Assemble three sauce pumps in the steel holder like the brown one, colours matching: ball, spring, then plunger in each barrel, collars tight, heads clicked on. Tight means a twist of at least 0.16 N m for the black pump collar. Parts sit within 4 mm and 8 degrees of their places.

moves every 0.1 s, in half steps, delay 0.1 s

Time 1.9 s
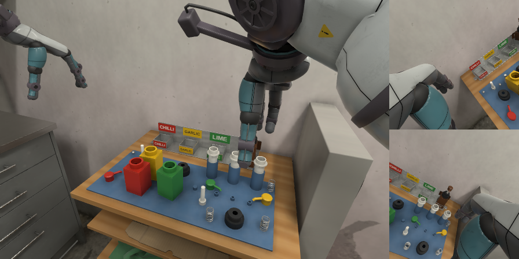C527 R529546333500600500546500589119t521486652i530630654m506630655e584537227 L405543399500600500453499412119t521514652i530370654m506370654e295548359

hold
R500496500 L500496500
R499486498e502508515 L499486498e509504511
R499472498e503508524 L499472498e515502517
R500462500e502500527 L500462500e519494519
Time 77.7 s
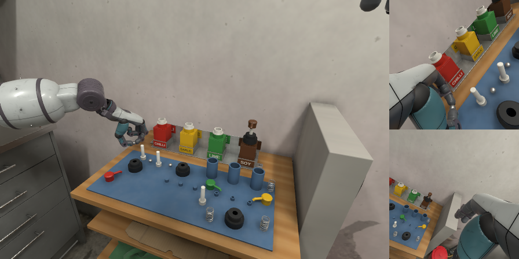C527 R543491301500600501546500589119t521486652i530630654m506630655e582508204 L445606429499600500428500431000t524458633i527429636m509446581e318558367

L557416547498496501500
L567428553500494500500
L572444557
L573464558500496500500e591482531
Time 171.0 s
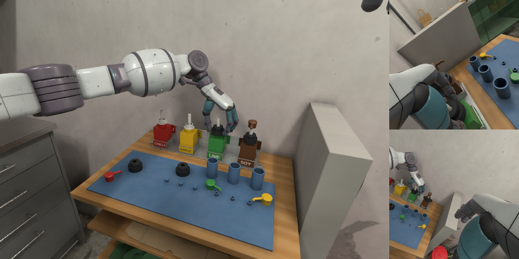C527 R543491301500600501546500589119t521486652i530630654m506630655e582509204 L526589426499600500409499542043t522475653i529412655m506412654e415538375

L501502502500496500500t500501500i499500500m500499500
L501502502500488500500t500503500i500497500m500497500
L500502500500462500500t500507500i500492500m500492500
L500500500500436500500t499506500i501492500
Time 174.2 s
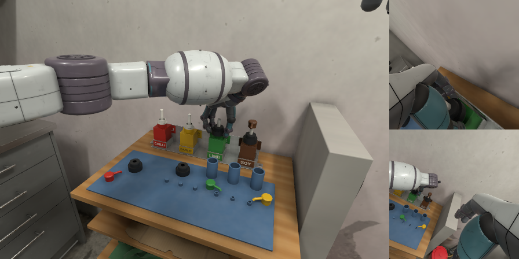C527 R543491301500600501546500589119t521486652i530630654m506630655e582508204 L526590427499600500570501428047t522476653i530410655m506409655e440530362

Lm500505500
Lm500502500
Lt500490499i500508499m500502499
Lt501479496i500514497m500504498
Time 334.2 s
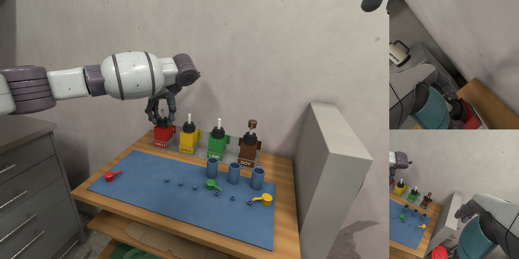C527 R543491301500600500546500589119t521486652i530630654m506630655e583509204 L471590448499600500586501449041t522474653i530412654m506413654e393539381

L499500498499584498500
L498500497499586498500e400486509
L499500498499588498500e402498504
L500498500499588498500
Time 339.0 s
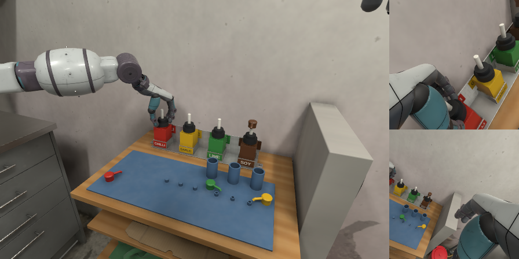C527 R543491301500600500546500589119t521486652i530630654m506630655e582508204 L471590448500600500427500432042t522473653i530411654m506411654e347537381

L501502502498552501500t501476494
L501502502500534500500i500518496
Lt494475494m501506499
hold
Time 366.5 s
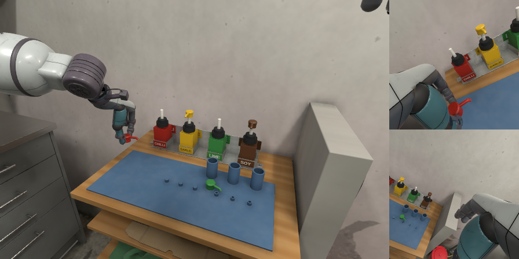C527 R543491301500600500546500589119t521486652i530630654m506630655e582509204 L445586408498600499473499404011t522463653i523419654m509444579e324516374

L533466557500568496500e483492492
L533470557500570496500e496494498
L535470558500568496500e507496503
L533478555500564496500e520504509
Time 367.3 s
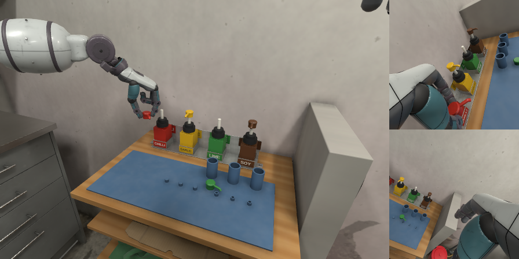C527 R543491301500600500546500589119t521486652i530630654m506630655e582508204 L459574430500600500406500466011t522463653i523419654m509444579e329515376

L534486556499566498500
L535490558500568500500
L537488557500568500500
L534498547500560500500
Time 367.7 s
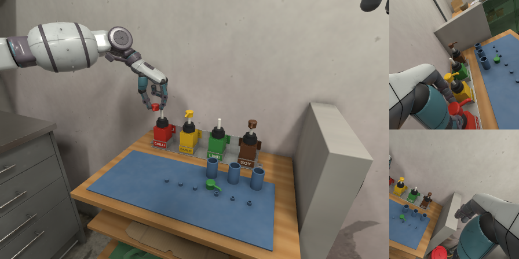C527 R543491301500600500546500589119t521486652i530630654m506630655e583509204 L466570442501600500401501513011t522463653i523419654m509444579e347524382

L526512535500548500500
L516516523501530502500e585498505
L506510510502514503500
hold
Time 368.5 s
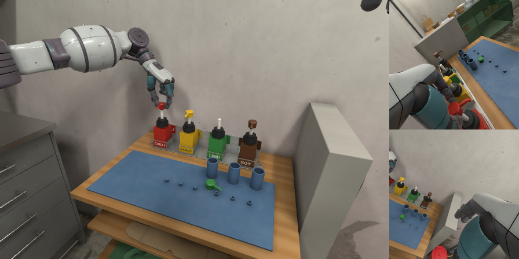C527 R543491301500600500546500589119t521486652i530630654m506630655e582509204 L471572448501600499409501542011t522463653i523419654m509444579e372526384

L493500500500490500500
L492500498500490500500
L496504498
L499510498
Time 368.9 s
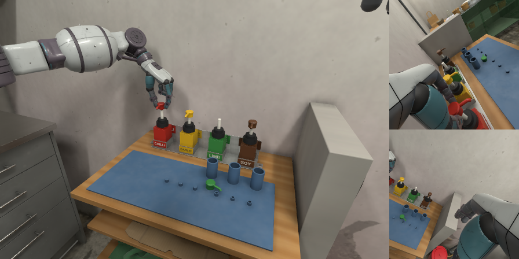C527 R543491301500600500546500589119t521486652i530630654m506630655e583509204 L470572448501600500407501536011t522463653i523419654m509444579e368526384

L500512500
L501510502
hold
hold
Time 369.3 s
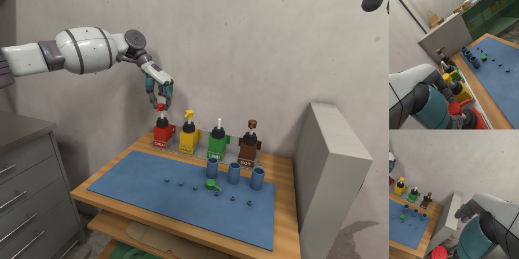C527 R543491301500600500546500589119t521486652i530630654m506630655e583509204 L470574448501600499407501536011t522463653i523419654m509444579e367527384

hold
hold
Lt501490498i502511498
Lt502483495i503518495m500500501
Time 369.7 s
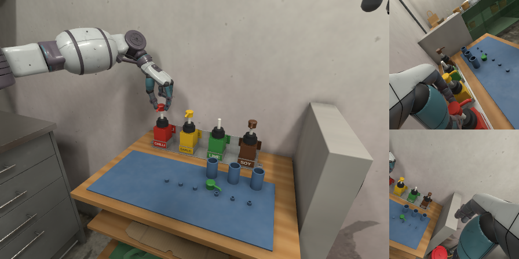C527 R543491301500600500546500589119t521486652i530630654m506630655e583509204 L470574448501600499407501536011t522463653i523419654m509444579e367527384

L498504501t502479494i504522494
L498506501t502478494i503522493m500500499
L498508501m500500499
L500510500
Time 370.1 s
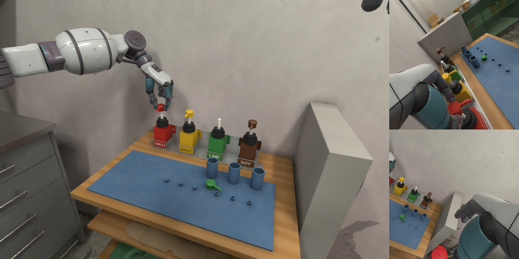C527 R543491301500600500546500589119t521486652i530630654m506630655e583509204 L470574448501600499407501536010t522462653i523420654m509444579e367527384

L500512500
hold
L499510503
hold
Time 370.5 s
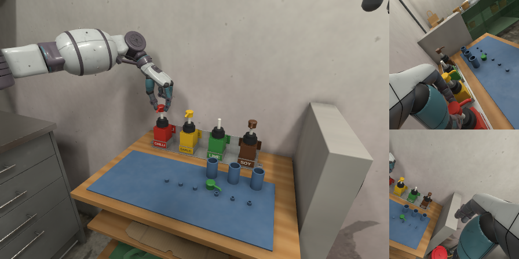C527 R543491301500600501546500589119t521486652i530630654m506630655e582509204 L470575448501600500407501536010t522462653i523420654m509444579e367528384

hold
L500506500t502484495i503516495
L500504500t501495499i501506499
L499502503t500501500i500499500
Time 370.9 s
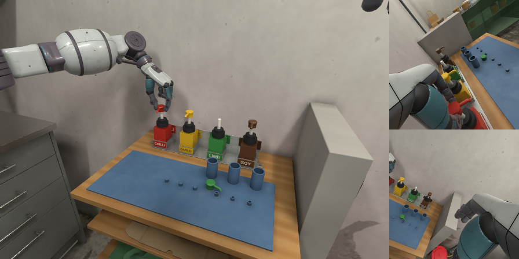C527 R543491301500600500546500589119t521486652i530630654m506630655e582509204 L470575448501600499407501536010t522462653i523420654m509444579e367528384

hold
Lt500501500
Li500500499
Lt500503500i499498500
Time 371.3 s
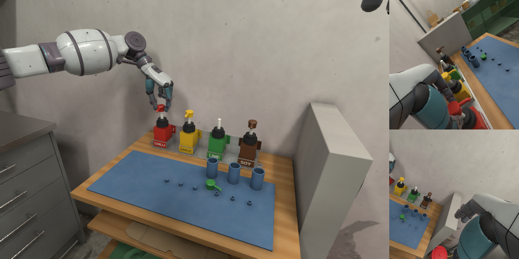C527 R543491301500600500546500589119t521486652i530630654m506630655e583509204 L470575448501600499407501536013t521464653i523418655m509444579e367528384

Lt500508500i499493500m500501504
Lt500510500i499491500m500500507
Lt500507500i499494500m500500507
Li500498500m500500508
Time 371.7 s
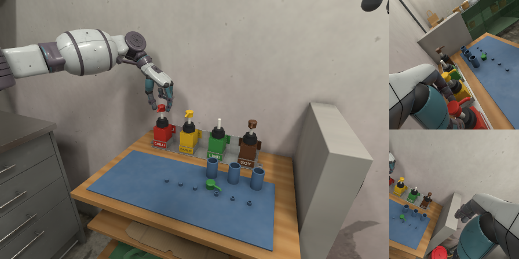C527 R543491301500600500546500589119t521486652i530630654m506630655e582509204 L470575448501600499407501536024t521472653i522411654m509445584e367528384

Lm500500506
Lm500501506
Lm500500502
Lm500500502
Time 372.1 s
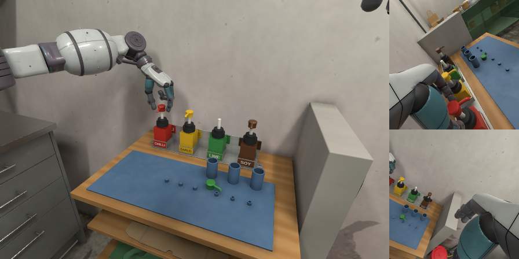C527 R543491301500600500546500589119t521486652i530630654m506630655e583509204 L470575448501600499407501536026t521474653i522410654m509446592e367528384

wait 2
L500478500
L502458499
L502448499e504474500
L499460498e502476499
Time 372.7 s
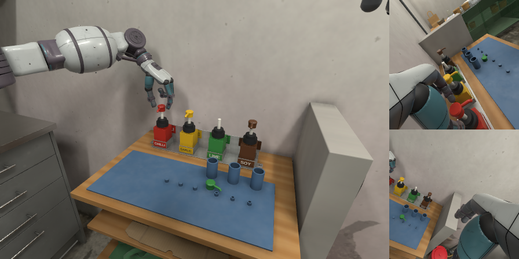C527 R543491301500600500546500589119t521486652i530630654m506630655e583509204 L470571448501600499407501536026t521474653i522410654m509445593e367526384

L500478500e499484498
L500494500
hold
hold
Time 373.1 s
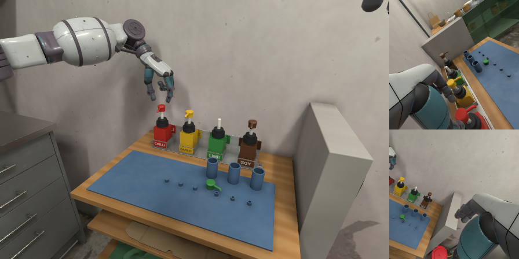C527 R543491301500600500546500589119t521486652i530630654m506630655e583509204 L470565448501600499407501536026t521474653i522410654m509445593e368523384

L498502501t500499500i500501500
Lt500496500i500504500
L500504500
Lt500496500i500504500
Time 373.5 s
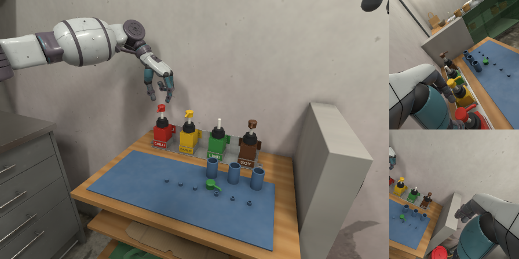C527 R543491301500600500546500589119t521486652i530630654m506630655e583509204 L470566448501600499407501536023t521472653i522412654m509445593e368523384

L499504503t500497500i500504500
L499504503t500497500i501504500
Lt500497500i501504500
L500504500t500497500i501504500
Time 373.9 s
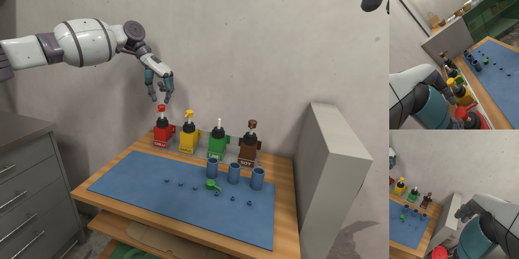C527 R543491301500600500546500589119t521486652i530630654m506630655e583509204 L470567449501600499407501536017t522468653i523417655m509445593e368523384

Lt500497500i500504500
L500504500t500496500i500504500
Li500504500
L498504501t499496500i500504500
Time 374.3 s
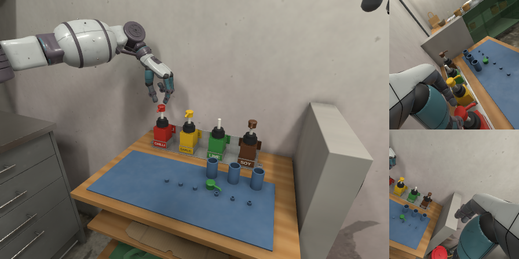C527 R543491301500600500546500589119t521486652i530630654m506630655e583509204 L470567448501600499407501536011t522464653i523421655m509445593e368523384

Lt499496500i500504500
L499504503t500496500i501504500
L501506502t500496500i500504500
L500508500t500496500i500504500
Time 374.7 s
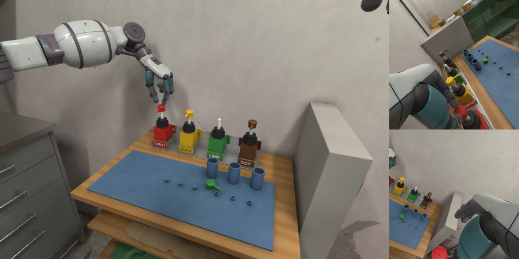C527 R543491301500600500546500589119t521486652i530630654m506630655e583509204 L469568449501600499407501536004t521460653i524426655m509445593e368524384

L500510500t500496500i500504500
L500510500t500496500i500504500
L500516500t500496500i501504500
L498518501t500496500i501505500
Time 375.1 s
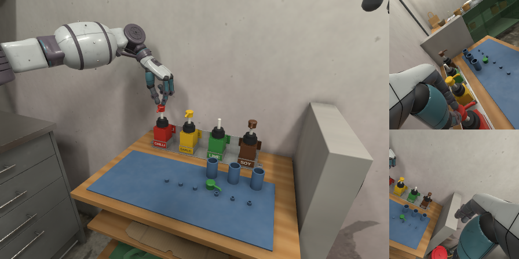C527 R543491301500600501546500589119t521486652i530630654m506630655e583509204 L470569448501600499407501536000t521455653i524430655m509445593e368525384

L498520504t500496500i501506500
L498524504t500496500
L498526504t500496500
L497528502t500498499i501509498
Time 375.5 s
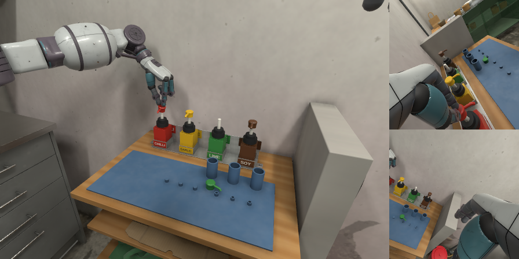C527 R543491301500600501546500589119t521486652i530630654m506630655e583509204 L470570448502600500407502536000t521451653i524430657m509445593e368525384

Lt501494498i502513496m500500497
Lt502491497i503516495m500501496
Li502513496
Lt501493499i500504499m500500496
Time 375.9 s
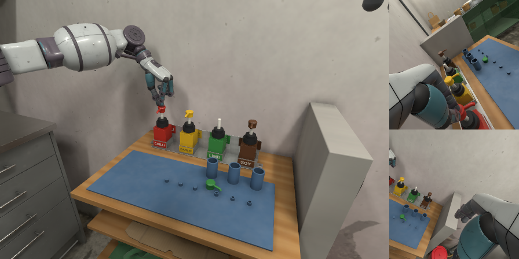C527 R543491301500600501546500589119t521486652i530630654m506630655e583509204 L470571448502600500407502536000t520452653i526438654m509446590e368526384

L498518504t501493499i500502500m500500496
Lt502494499i500501500m500500498
L499510503t502497499i500499500m500500502
L499498503m500500504
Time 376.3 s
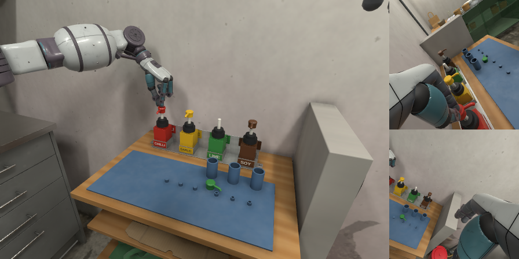C527 R543491301500600501546500589119t521486652i530630654m506630655e583509204 L469571448502600499407502536000t520451654i525436655m509446586e368526384

L501488502t502490497i501508497m500500503
L501478502t502488497i502511497m500500497
L502478499t502489497
Lm500500496
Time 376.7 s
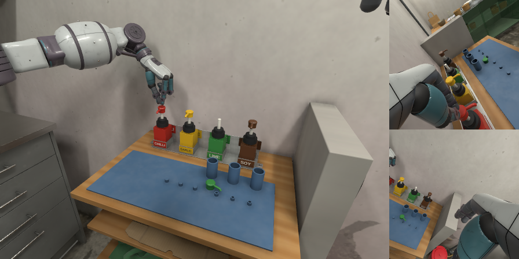C527 R543491302500600500546500589119t521486652i530630654m506630655e583509204 L470568449501600499407501536000t520449653i525434655m509446587e368525384

Lt502493498i501508497m500500496
Lt501496499i500505498m500499497
Lt502493498i501508497m500499500
L500500500t502492497i502510497m500500499
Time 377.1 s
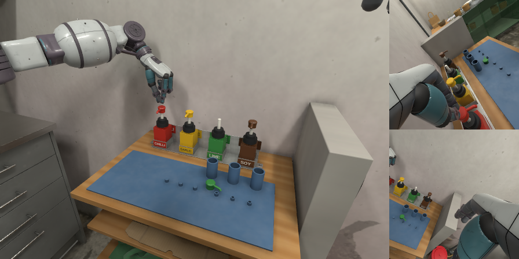C527 R543491301500600500546500589119t521486652i530630654m506630655e583509204 L470567449501600499407501536000t520449653i525434655m509445583e368524384

Lt501497499i501505499m500500498
Li500504499m500500499
Lt501498499m500500502
Lt501499499i500501499m500500504
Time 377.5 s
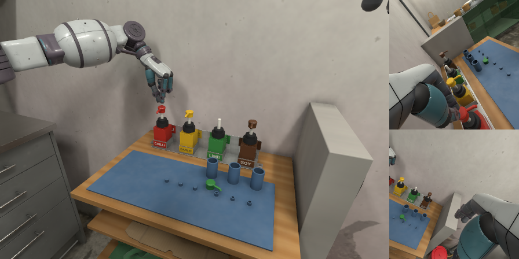C527 R543491301500600500546500589119t521486652i530630654m506630655e583509204 L470567448501600499407501536000t520450653i525434655m509445582e368524384

Lm500501506
hold
Lt501497499m500500504
Lm500500503
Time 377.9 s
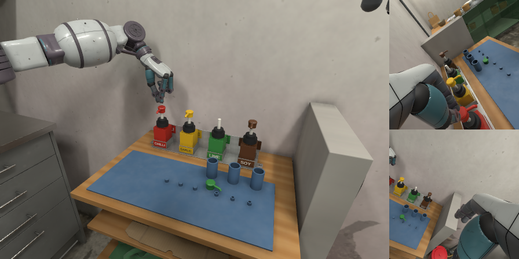C527 R543491301500600500546500589119t521486652i530630654m506630655e583509204 L470567449501600499407501536000t520453653i526437655m509446589e368524384

hold
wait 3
Li500498501
hold
Lt500497499
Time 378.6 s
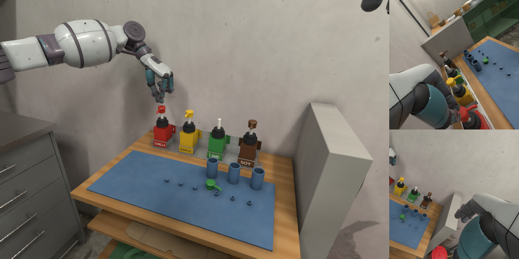C527 R543491301500600500546500589119t521486652i530630654m506630655e583509204 L470567449501600499407501536000t520453653i526436655m509446591e368524384

Lt501496499i501500500m500500499
Lm500500498
L507490489500496500500t501502500i500495501m500500499e490488499
L517480473500492500500t500514500i498483501m500500502e481484500
L534482449500486500500t500522500i498477500m499500504e468488498
